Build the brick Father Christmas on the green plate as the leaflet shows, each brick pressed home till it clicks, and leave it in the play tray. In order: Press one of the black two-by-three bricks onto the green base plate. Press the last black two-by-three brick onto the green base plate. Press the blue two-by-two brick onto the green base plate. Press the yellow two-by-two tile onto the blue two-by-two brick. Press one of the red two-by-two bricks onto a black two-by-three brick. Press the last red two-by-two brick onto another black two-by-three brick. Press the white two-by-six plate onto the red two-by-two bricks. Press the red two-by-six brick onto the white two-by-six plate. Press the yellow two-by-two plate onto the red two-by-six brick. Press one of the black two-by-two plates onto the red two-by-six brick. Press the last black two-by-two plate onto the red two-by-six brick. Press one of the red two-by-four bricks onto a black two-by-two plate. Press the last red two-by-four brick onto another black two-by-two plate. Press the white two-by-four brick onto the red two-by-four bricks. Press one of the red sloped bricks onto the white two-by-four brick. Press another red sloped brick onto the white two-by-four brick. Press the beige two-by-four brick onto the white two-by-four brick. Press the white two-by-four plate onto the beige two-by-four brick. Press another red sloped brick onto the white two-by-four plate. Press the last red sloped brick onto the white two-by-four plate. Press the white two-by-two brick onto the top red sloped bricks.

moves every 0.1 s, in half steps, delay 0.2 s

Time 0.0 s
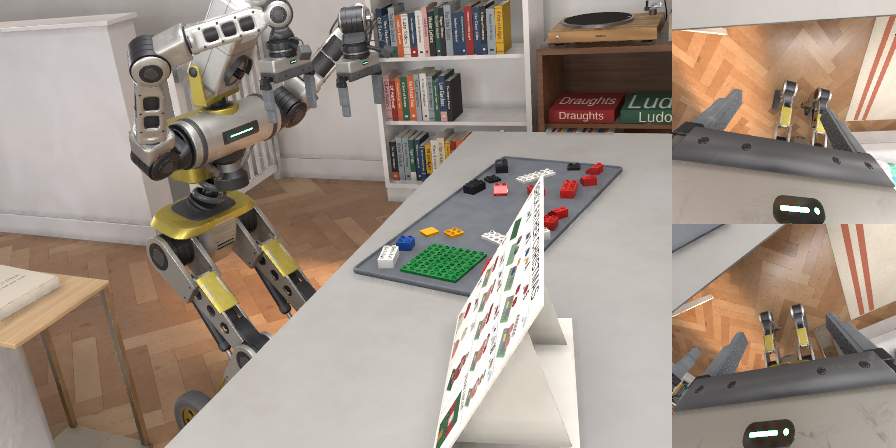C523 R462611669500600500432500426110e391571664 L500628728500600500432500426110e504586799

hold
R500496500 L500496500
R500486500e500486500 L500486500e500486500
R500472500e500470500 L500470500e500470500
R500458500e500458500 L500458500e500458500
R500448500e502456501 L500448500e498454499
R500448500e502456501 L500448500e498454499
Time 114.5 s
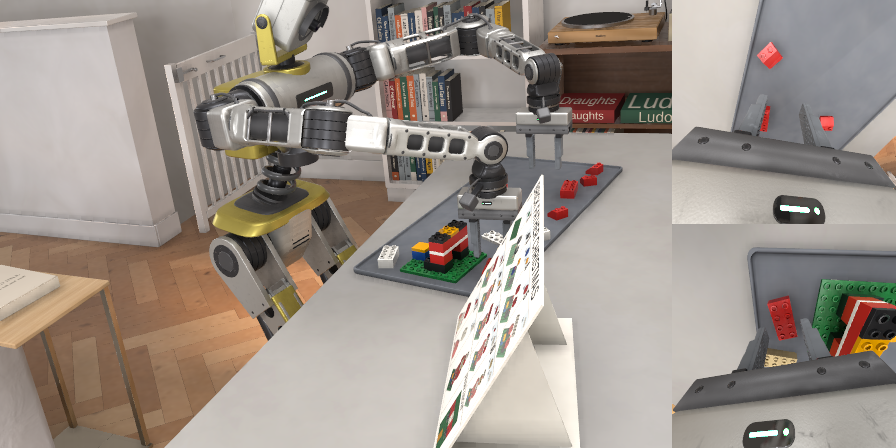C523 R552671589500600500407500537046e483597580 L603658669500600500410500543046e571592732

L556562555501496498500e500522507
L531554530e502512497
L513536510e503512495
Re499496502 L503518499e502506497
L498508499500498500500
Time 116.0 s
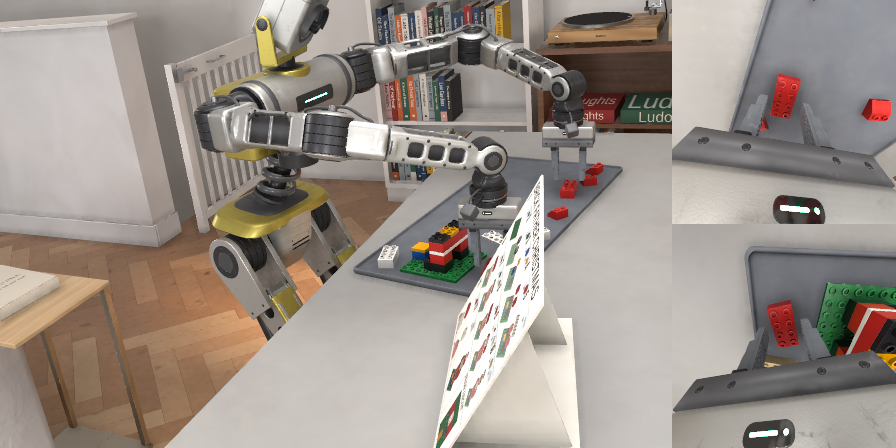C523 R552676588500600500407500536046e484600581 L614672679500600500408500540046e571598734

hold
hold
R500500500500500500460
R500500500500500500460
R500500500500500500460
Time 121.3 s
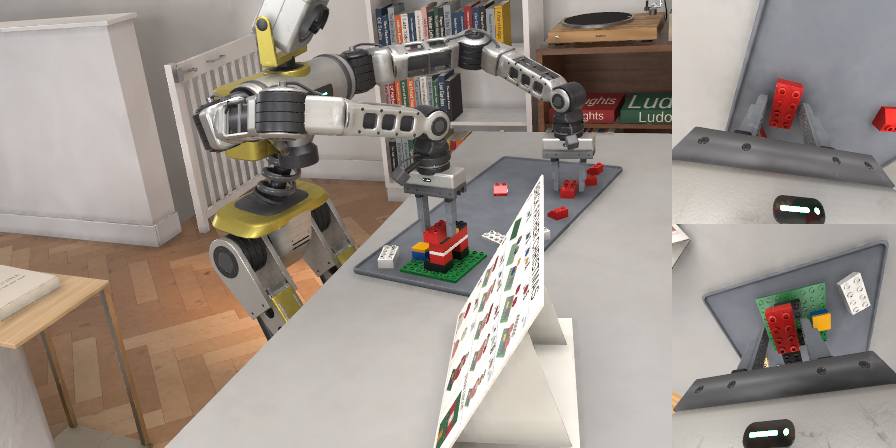C523 R529659598500600500421500561047e466584568 L614678679500600500408500540046e571601733

L500500500500500500460
hold
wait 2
R500490500 L492490493
R500478500 L480476483500502500500
R500460500 L455450459500504500500
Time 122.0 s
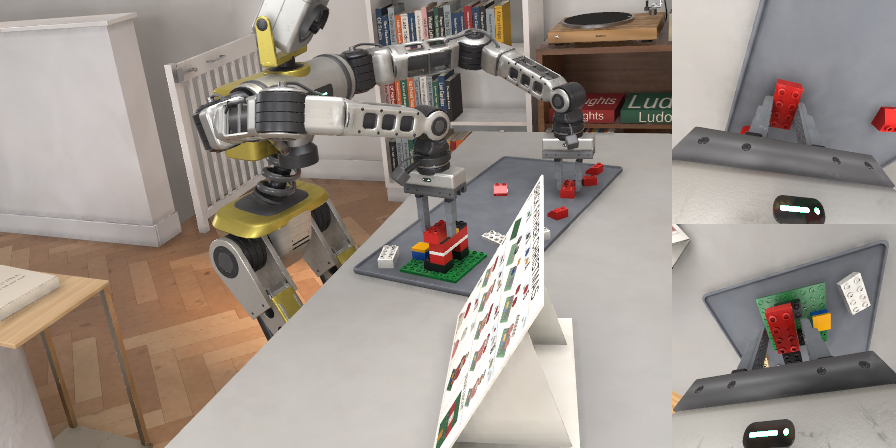C523 R529658598500600500421500561047e466583568 L613678679500600500408500540030e571600733

R495450501500498500500e492470502 L430428434500506500500
R478462505500492500500 L413414419500508500500
R453484511500484500500 L406416415500510500500
R420510517499474502500 L405434414502510501500
R395526523500466500500 L404452411499510502500e504470439
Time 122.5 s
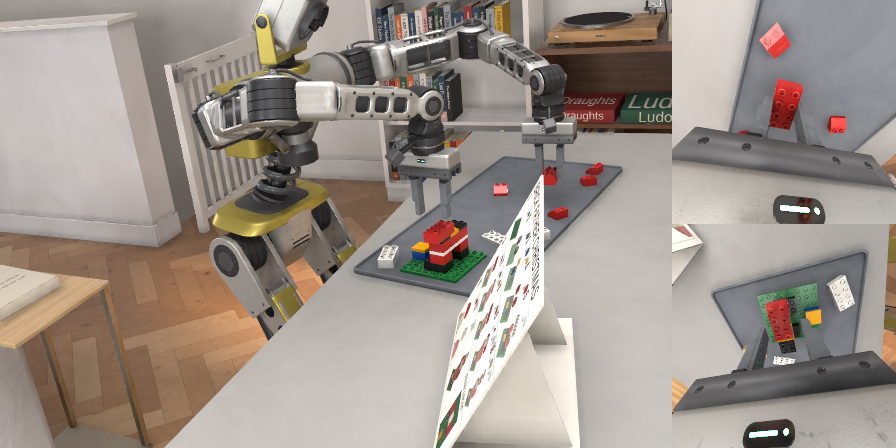C523 R522650599500600500416500555047e461578567 L592658660501600500411501546030e572593730

R384546526500462500500 L404476411499508502500e502476431
R389556524502464501500 L404492411500508500500e499484420
R419562519501472503500 L406500412500510500500e496492411
R449560511501482503500 L404500411499510502500e489492409
R475544506 L406500412499508502500
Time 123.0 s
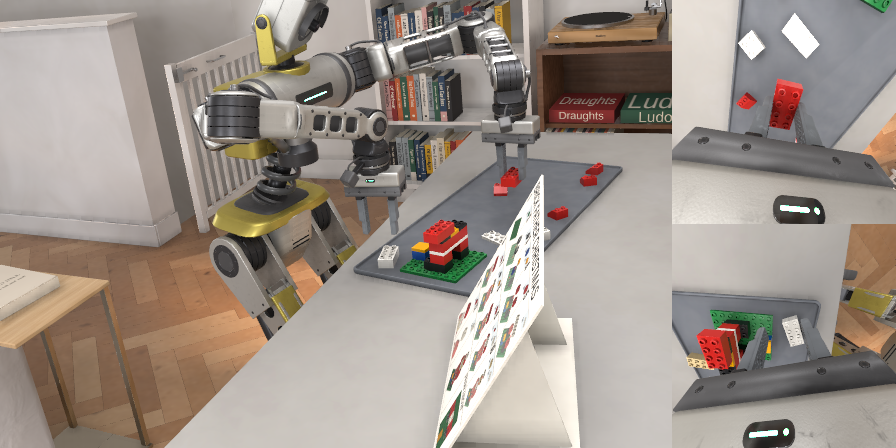C523 R497661605500600500404500529047e446582560 L569653639501600501415500553030e572587710

R492526502500498500500 L406502412499508502500
R500510500 L406500415500510500500
L414502422500508500500e463498410
L436506440497506501500
L460514462497504501500
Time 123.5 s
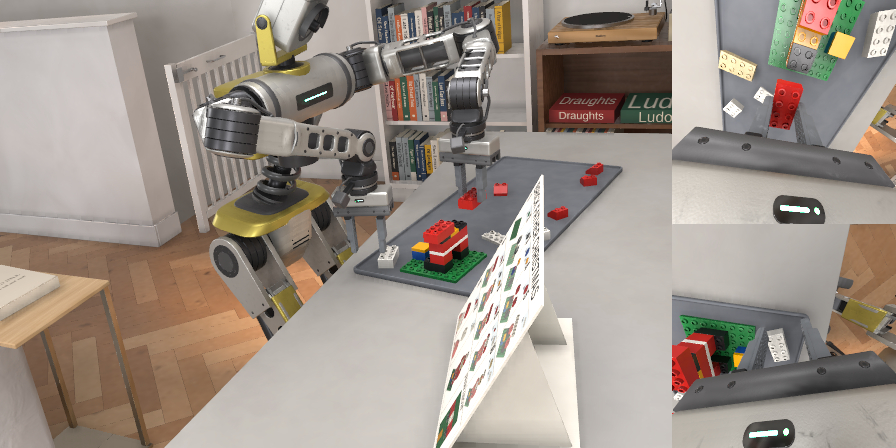C523 R494668605500600500403500526047e446586559 L544653616500600501420500559030e565587684

L483518482
L494518494
L500512500500500500500
hold
hold
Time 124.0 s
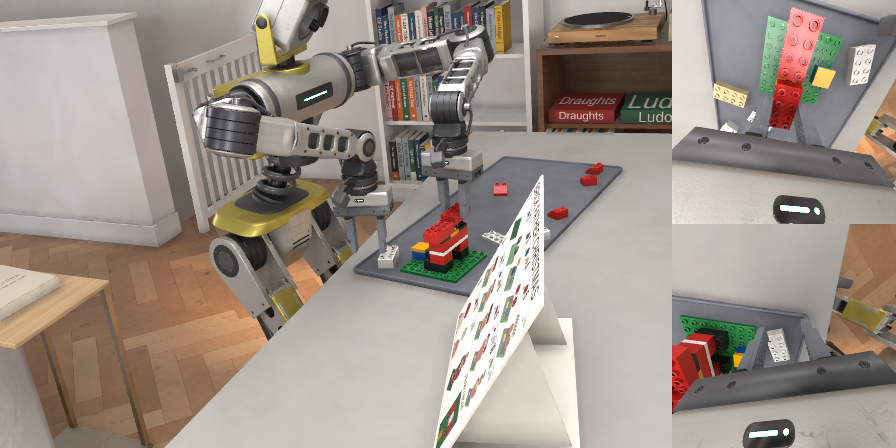C523 R494668605500600500403500526047e446586559 L539657611500600500421500561030e562589678

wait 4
L499502497
L499504495
hold
hold
L500504500
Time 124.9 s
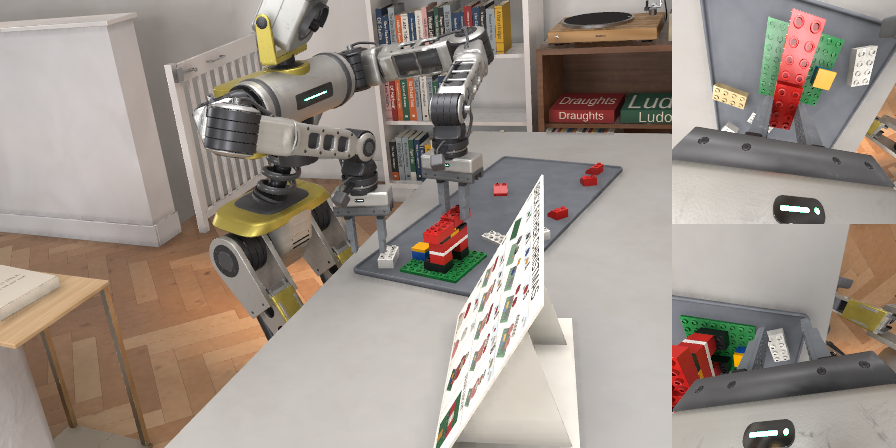C523 R494668605500600500403500526047e446586559 L539658610500600500421500561030e562590678

L500506500
L500512500
L500518500
L500522500
L500526500
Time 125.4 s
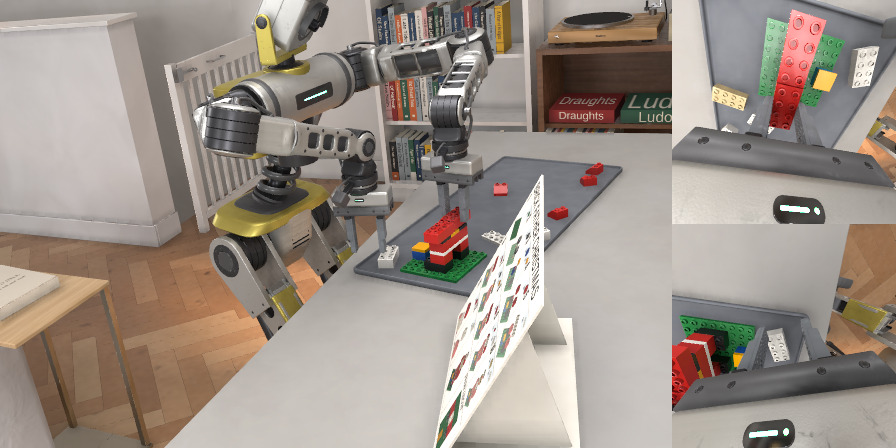C523 R494668605500600500403500526047e446586559 L539658610500600499421500561030e562590678

L500522500
hold
L500512500
L500502500
L500500500
hold
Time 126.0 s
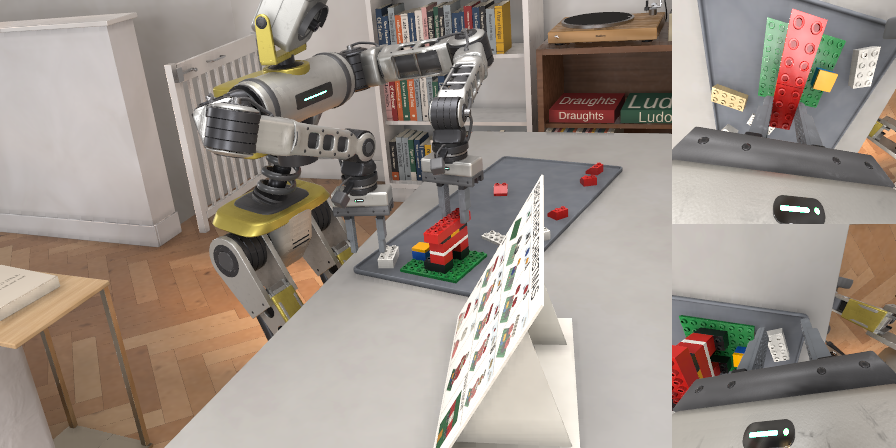C523 R494668605500600500403500526047e446586559 L539659610500600500421500561030e562591678

hold
hold
L500500500500500500516
hold
hold
hold
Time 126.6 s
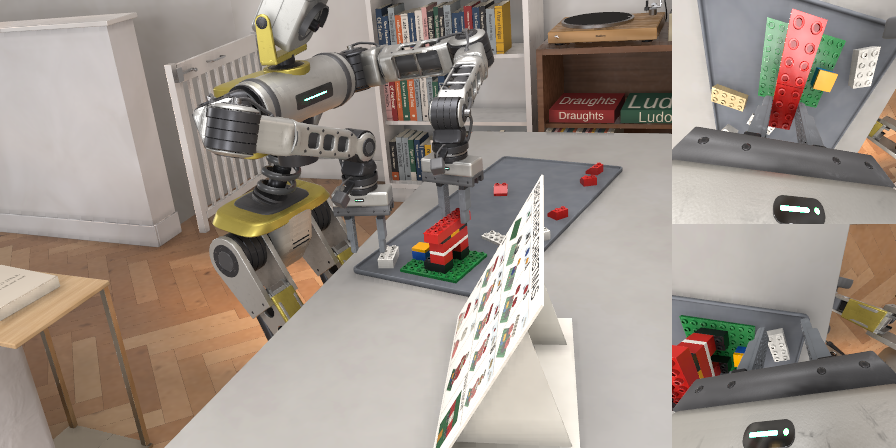C523 R494668605500600500403500526047e446586559 L539659610500600500421500561046e562591678

L500498500
L500488500
L502474501
L508458510500496500500e503474514
R501500503 L522450522500490500500e510468530
R506502509 L550464549500480500500e524474557
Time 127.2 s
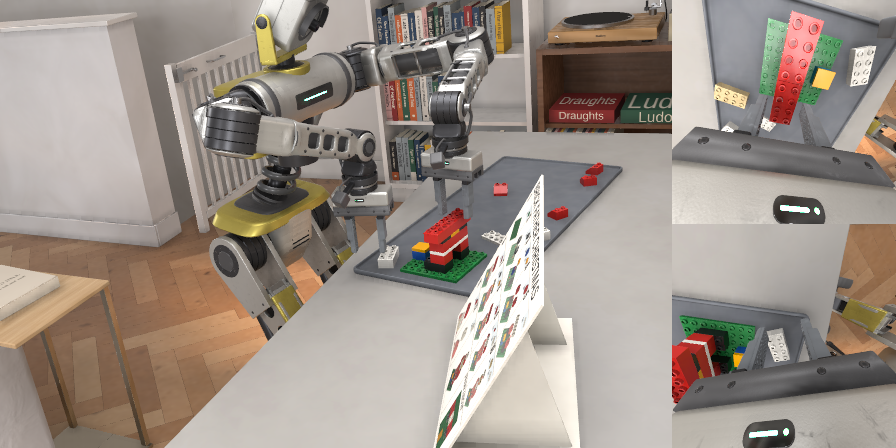C523 R494668605500600500403500526047e446586559 L539654611500600500420500560046e562588679

R515504518 L575484573500468500500e535488582
R531508538 L592498591502460501500e538500600
R543512552 L596500596502458501500e531500607
R541514548 L598500597500458500500e522502607
R527514533 L598502597500458500500e513504602
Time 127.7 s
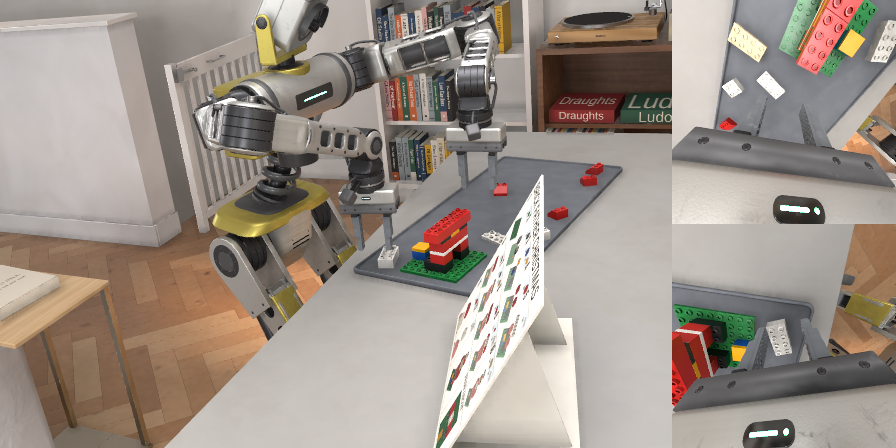C523 R501670614500600500403500526047e456586563 L561649633500600500405500531046e570585701

R514508515 L599500595500458500500
R504504505 L598500597501458498500
R500502500 L598500597503458499500
L596500596502458501500e490508574
L598502597500456500500e488508565
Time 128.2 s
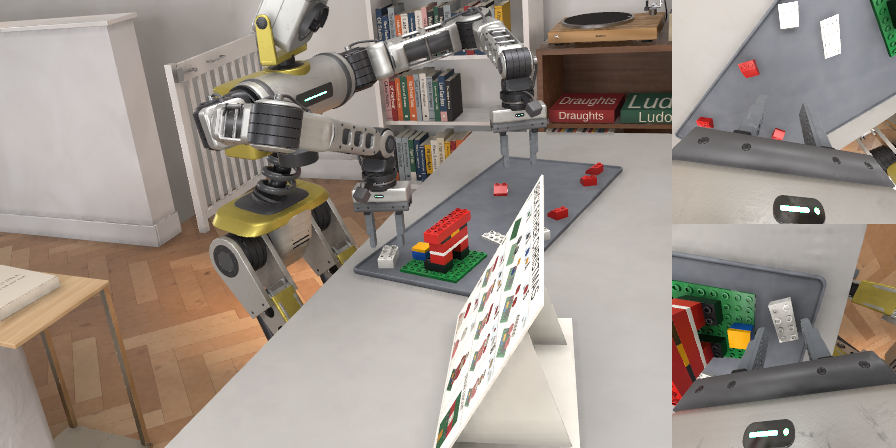C523 R504671617500600500403500526047e462588565 L585649656500600500400500496046e571587727

L598500597501456498500e488510554
L598500597501458498500e491508539
L599504595500458500500
L599520595500458500500
L596540596501458498500
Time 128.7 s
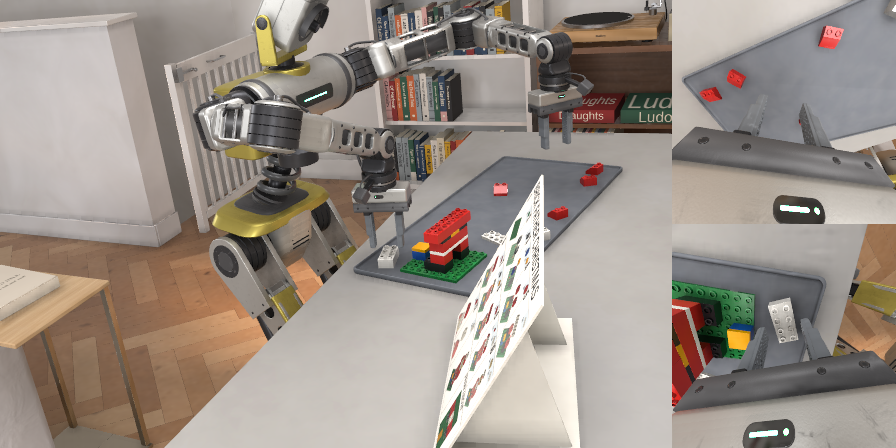C523 R504671617500600500403500526047e462588565 L611649681500600499409499458046e569590740

L595558595501458498500
L592568588501460498500e513528471
L572570570501470498500
L549566546501480498500
L524550522501490498500
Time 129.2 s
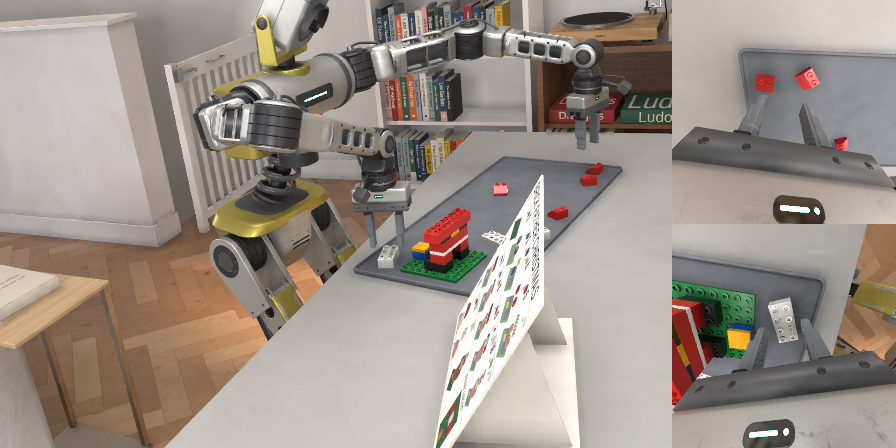C523 R504671617500600500403500526047e462588565 L635664705500600500430499429046e570597736

L510532503
hold
L501504498500500500500
hold
hold
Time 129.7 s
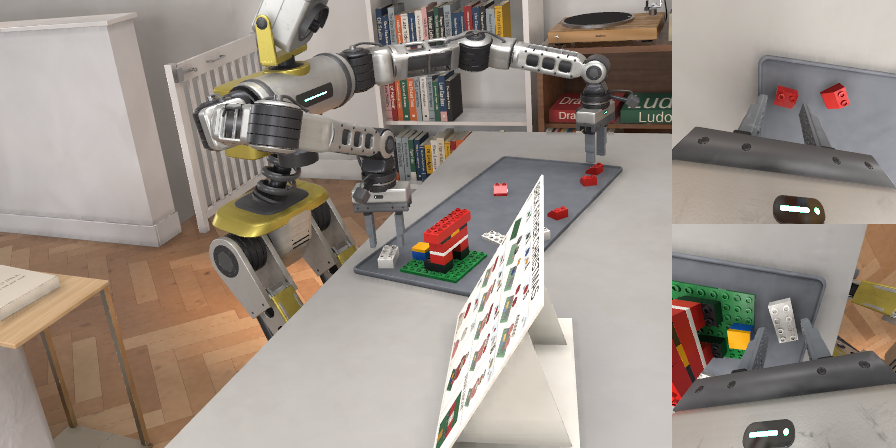C523 R504671617500600500403500526047e462588565 L638671708500600500433500425046e571601732

R499510502
R499520502
R500528500
R500528500
R500522500
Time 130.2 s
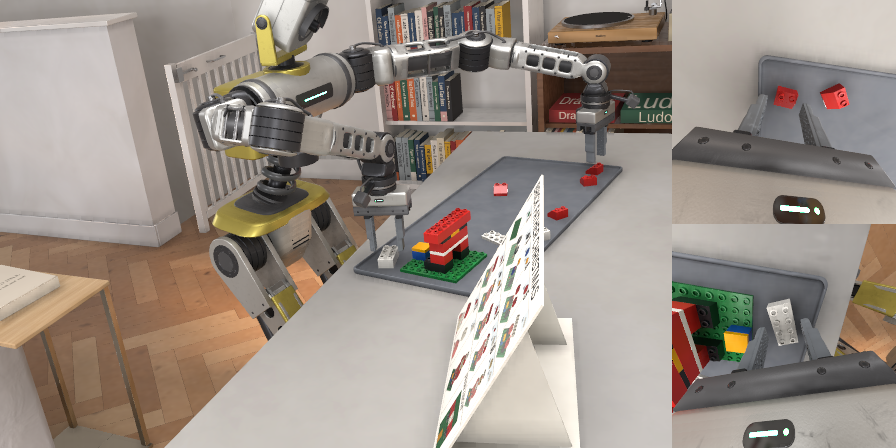C523 R504675617500600500403500526047e463590565 L638671708500600500433500425046e571602732

R502512501e507502504
R502506501e505500503
R500502500e502498501
hold
R500500500500500500460
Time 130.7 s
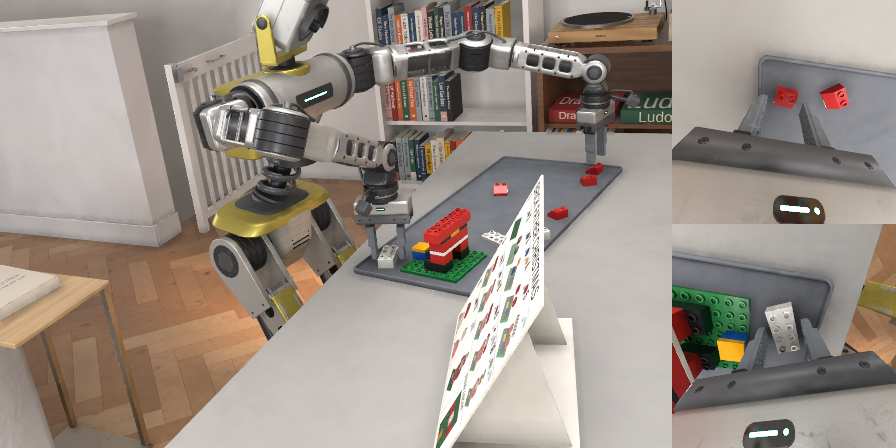C523 R504678617500600500403500526047e464592566 L638671708500600500433500425046e571601732

R500500500500500500460
R500500500500500500465
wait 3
R500490500
R500478500
R500454500
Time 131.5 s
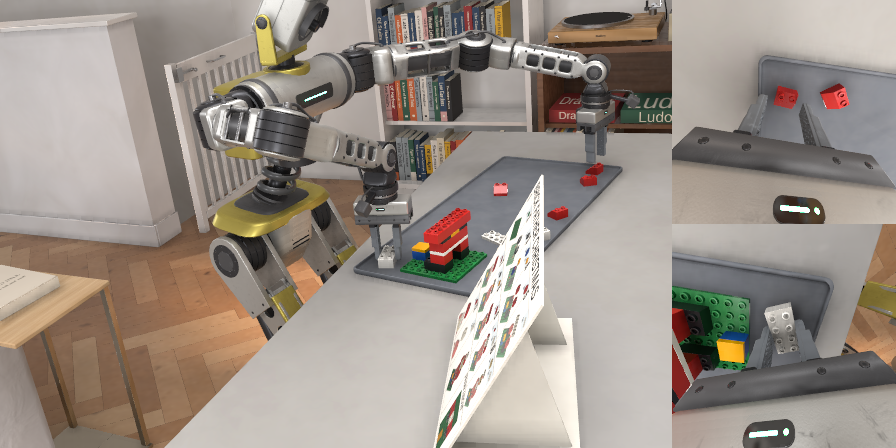C523 R504678617500600500403500526031e464591566 L638671708500600500433500425046e571601732

R503434499
R519420493500506500500
R539418482500516500500
R570418470502526501500
R595426459500534500500e523470521
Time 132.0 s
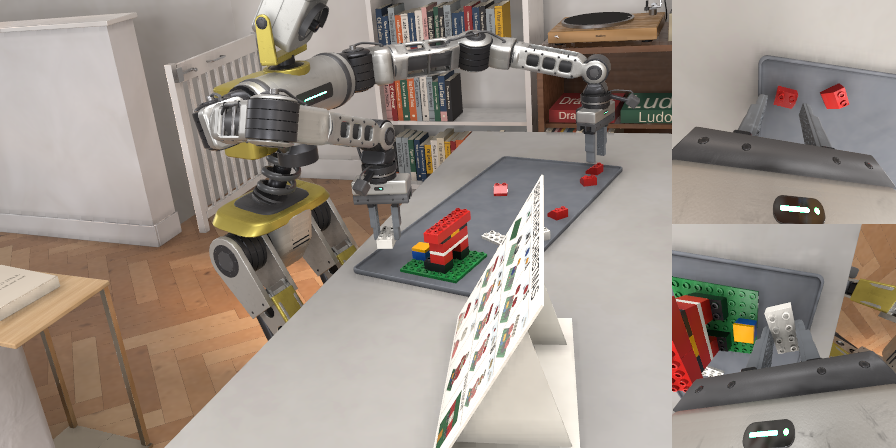C523 R508661615500600500405500531031e461582566 L638671708500600500433500425046e571601732

R604450456500538500500e537482527
R598478459500538500500e544500527
R571502468500528500500e539512521
R545516480498516499500
R520518491498508499500
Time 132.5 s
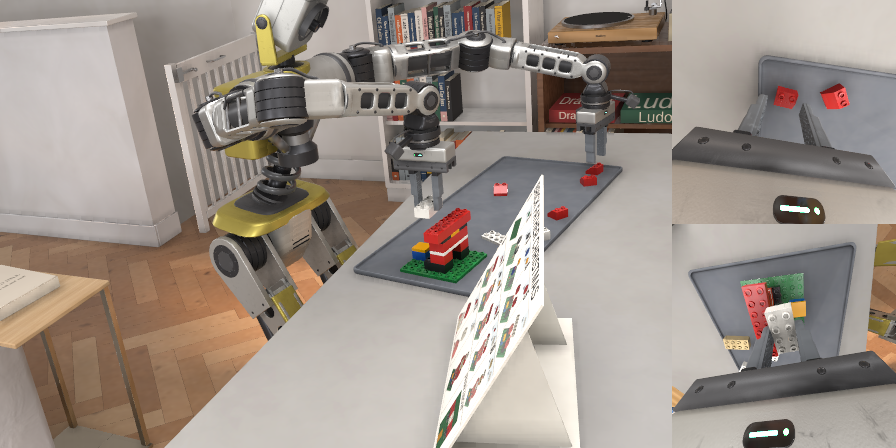C523 R530649606499600501418499557031e469580572 L638671708500600500433500425046e571601732

R507512497
hold
hold
hold
hold
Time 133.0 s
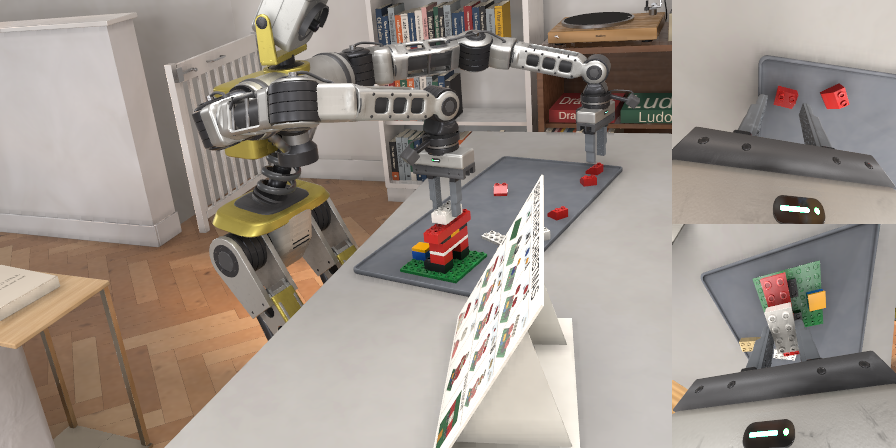C523 R534652604500600500421500561031e471581572 L638671708500600500433500425046e572601732

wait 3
R500502500
R500506500
R500506500
R499508502
R499514502
R500520500
R500528500 L500502500
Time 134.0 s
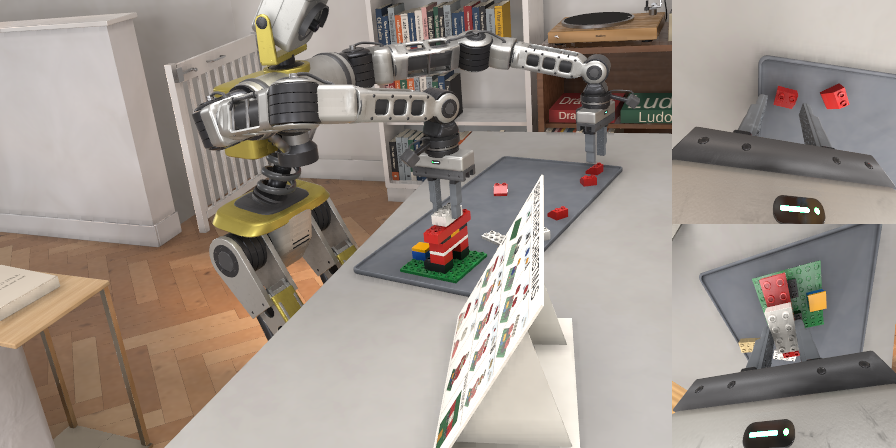C523 R534654604500600500421500561031e471582572 L638671708500600500433500425046e572601732

R500534500
hold
R500526500
R500516500
R500504500
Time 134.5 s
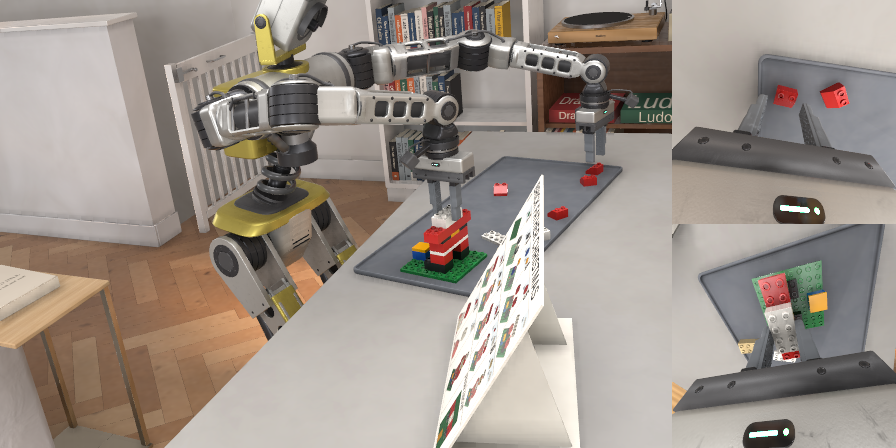C523 R534654604500600500421500561031e472583572 L638671708500600500433500425046e571601732

R500502500
hold
hold
R500500500
R500500500500500500516 L500502500
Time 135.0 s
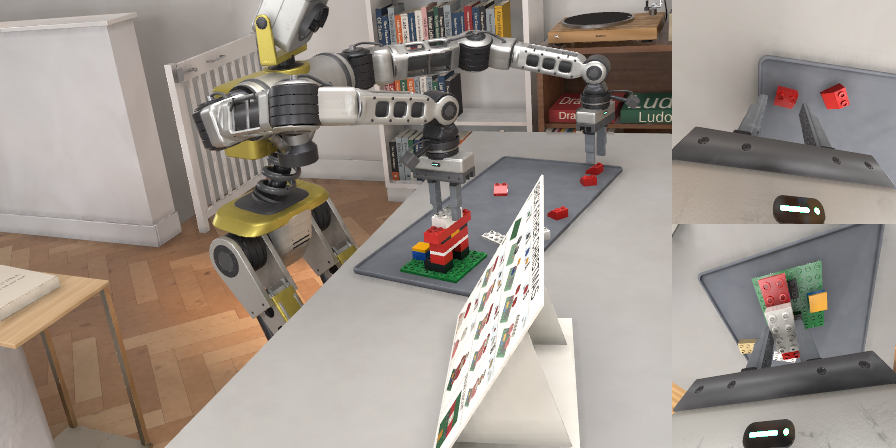C523 R534654604500600500421500561031e471582572 L638671708500600500433500425046e571601732

L498510499500504500500
L497520498500506500500
L497526498
L499528497500502500500
L500522500
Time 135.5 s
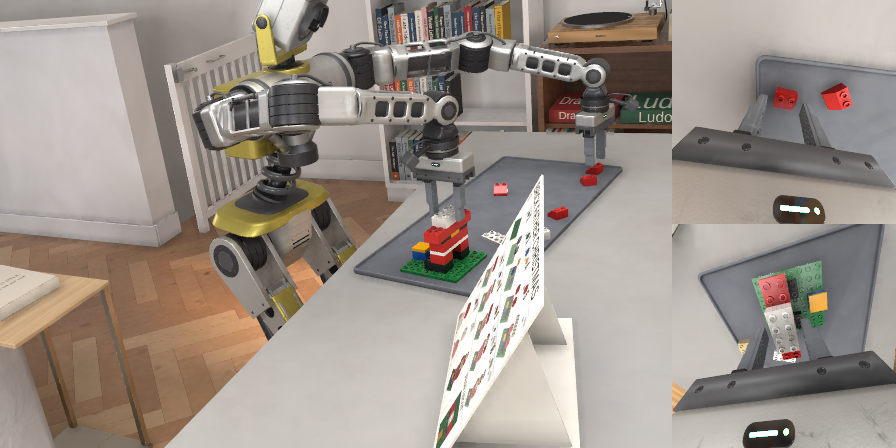C523 R534654604500600500421500561047e471582572 L637675708500600500431500427046e571603732

L500514500
L500506500
hold
hold
L500500500500500500460
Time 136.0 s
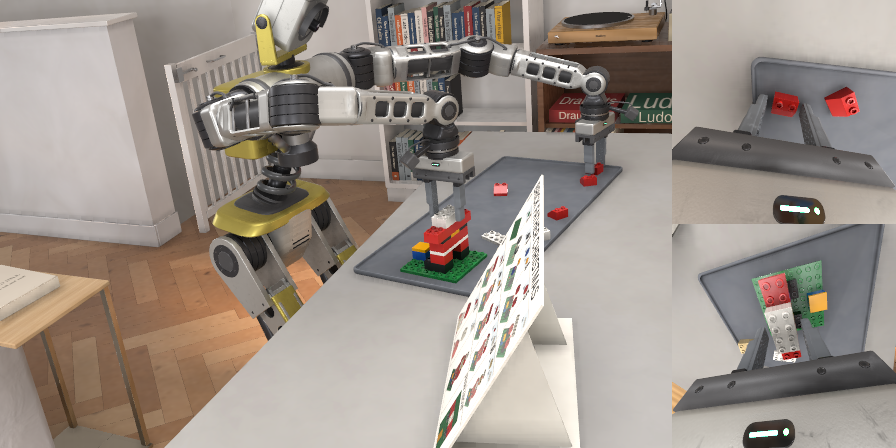C523 R534654604500600500421500561047e471582572 L637678708500600500431500428046e572605731

L500500500500500500460
L500500500500500500460
L500500500500500500490
L500500500500500500490
L500500500500500500490
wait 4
R500490500 L498490499
R500478500 L496476495500502500500
R498460499 L479450480500510500500
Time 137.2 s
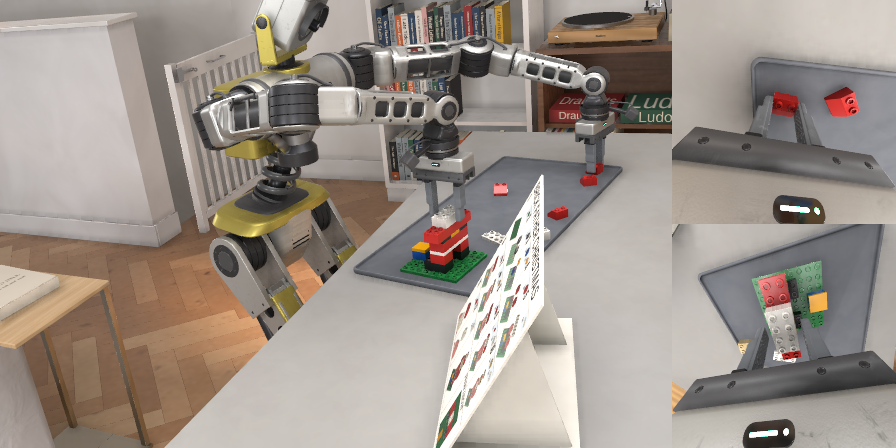C523 R534654604500600500421500561047e471582572 L637678708500600500431500428030e572604731

R498450496500502500500 L458428461500518500500
R496462484500516500500 L436414436500528500500e488452539
R493482465500532500500 L418414420499536502500e486452531
R487496441500554500500e470490484 L410418410499540502500
R484498422500572500500e463490480 L407428411501540503500
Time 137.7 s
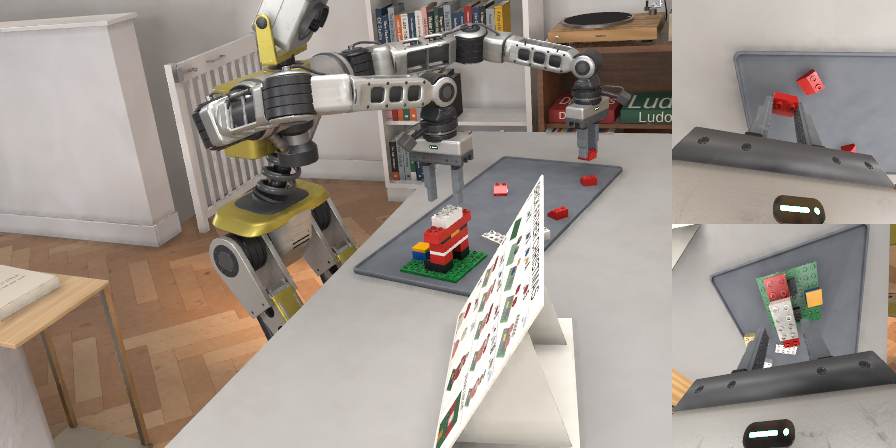C523 R533645602500600500426500567047e468578571 L627662697501600500420500440030e569594740

R482498414500580500500e460494478 L406450408502540501500
R479502410500582500500e461500479 L406478408502542501500
R481502409500582500500e464500483 L406494408499542502500
R479504410500584500500 L406498408499540502500
R481516411500584500500 L408500409499540502500
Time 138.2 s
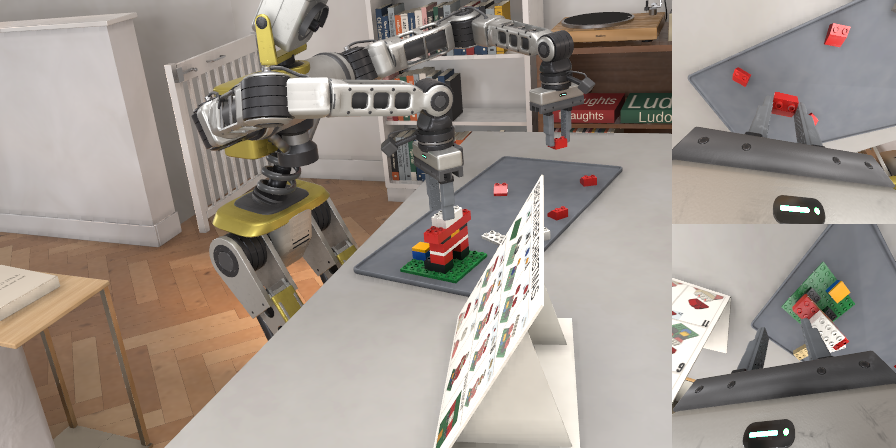C523 R529645581500600500484500599047e458577566 L602648674501600501404501473030e569588736

R481532411500582500500 L409500407499540502500
R482550414500580500500 L408502409499540502500
R483560420500574500500 L408500409500540500500e504486420
R487564441498556499500 L408500409500542500500e499486413
R491560462498534499500 L408500409499542502500e494490410
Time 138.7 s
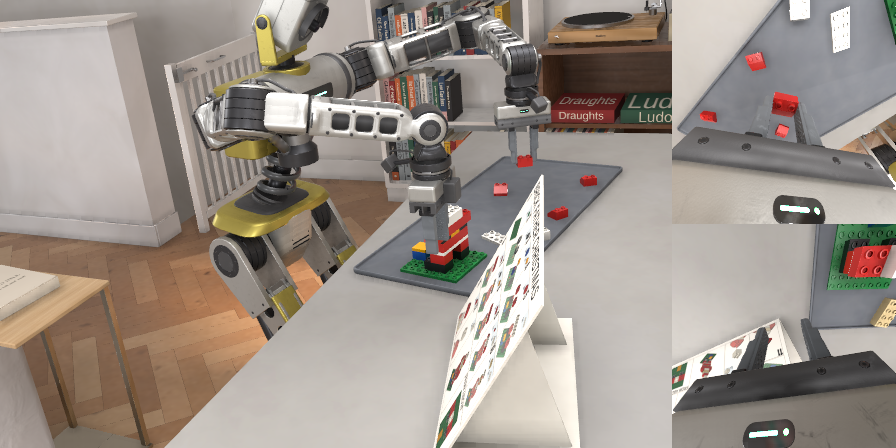C523 R523654556500600501561499579047e453583562 L575648647500600500401500513030e572585719

R496542484500516500500 L408502412499540502500
R499524495 L410500410500538500500
R502510501 L411498411500538500500
L418502420500536500500e468498410
L437508441497528501500
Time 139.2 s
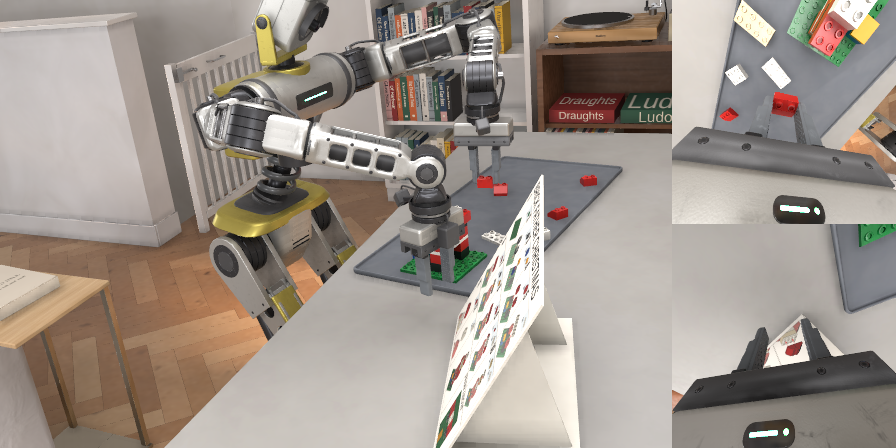C523 R522664550500600501574500568047e454587562 L553648625500600501411500545030e567585692

L460512462497518501500
L483518482
L494520494500502500500
hold
hold
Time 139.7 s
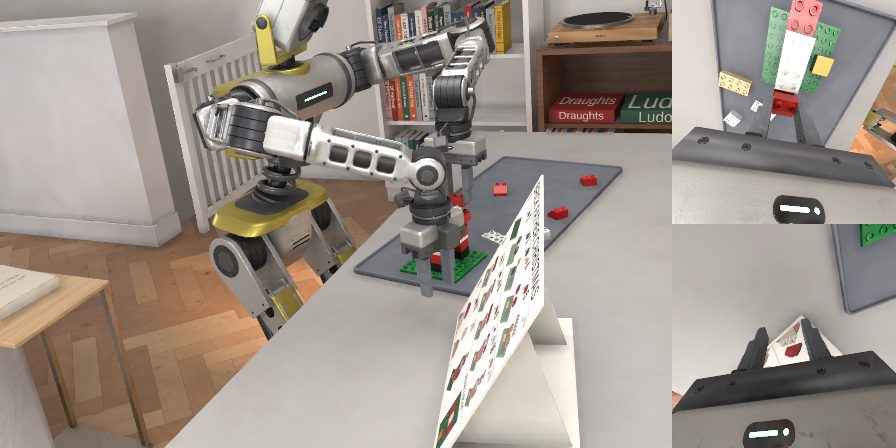C523 R522664551500600500573500568047e454587562 L541651614500600500420500561030e563586682

L502500501
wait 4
L499502497
L499504495500502500500
L499504495
hold
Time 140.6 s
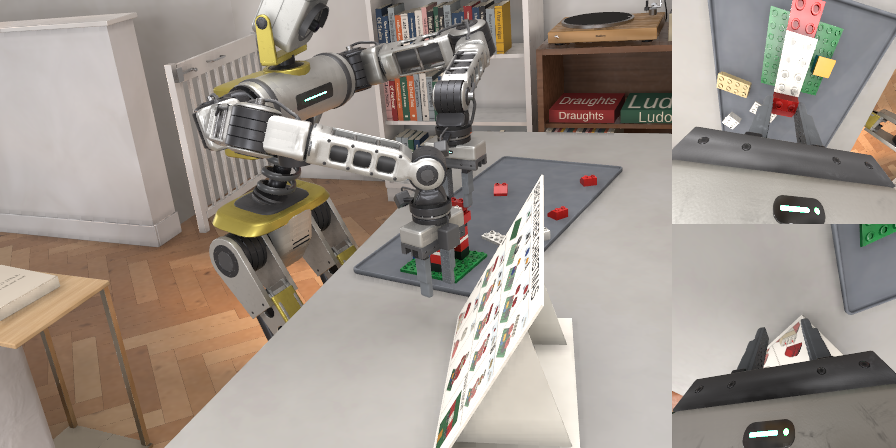C523 R522664551500600500573500568047e454587562 L541653613500600500421500561030e563587681

L500502500
L500506500
L500512500
L500516500
L500518500
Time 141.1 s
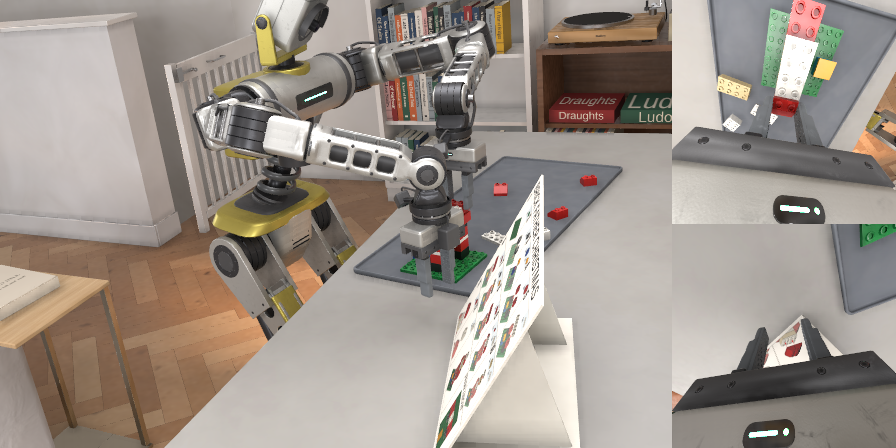C523 R522664551500600500573500568047e454587562 L541654613500600500421500561030e563587681

L500520500
hold
hold
L500508500
L500502500
L500500500
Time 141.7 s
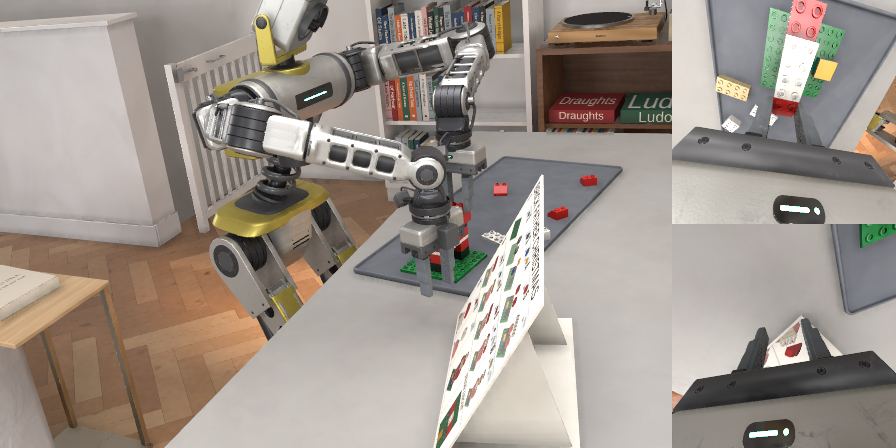C523 R522664551500600500573500568047e454587562 L541654613500600500421500561030e563588681

hold
hold
hold
L500500500500500500516
hold
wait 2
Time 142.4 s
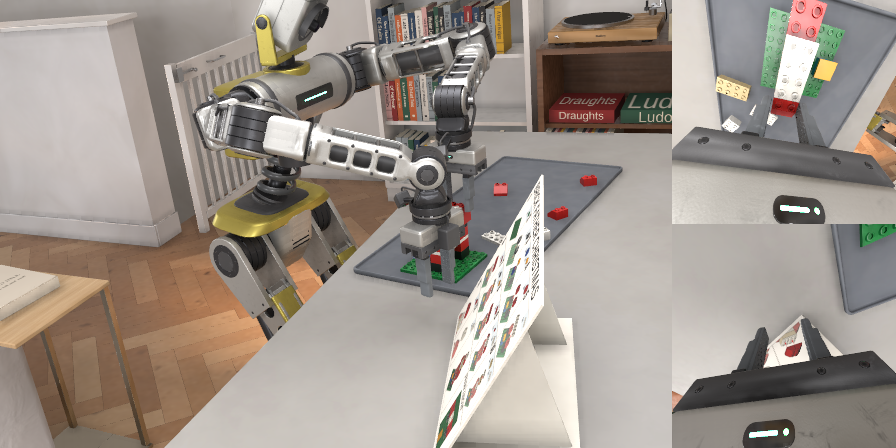C523 R522664551500600500573500568047e454587562 L541654613500600500421500561046e563588681

L500494500
L500484500
L502468504
L506452513500498500500e503472518
L516454535500494500500e511466539
L530472570500488500500
